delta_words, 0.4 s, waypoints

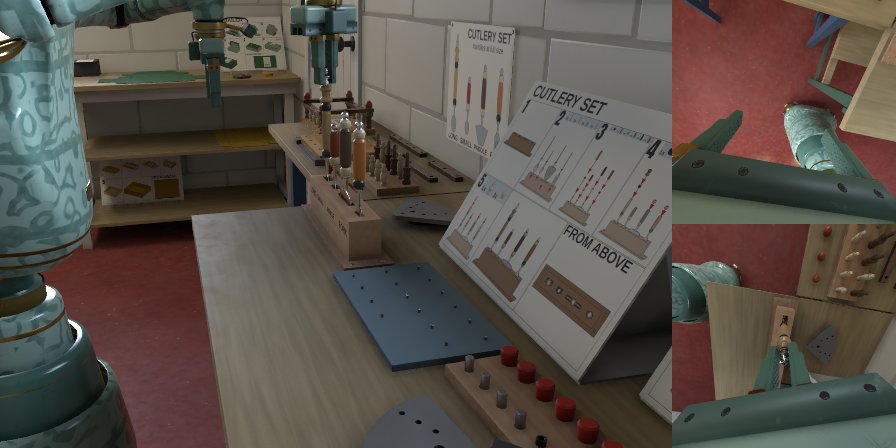R -21 147 1212, 0 100 0, 80 0 60, 14. L -259 212 1431, 0 100 0, 24 0 -97, 110. Base. Camera 402, 0 33 94, 100 1 0

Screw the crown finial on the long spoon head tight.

R right 1 up 2 ccw 37 open 13 L right 0 B500500500
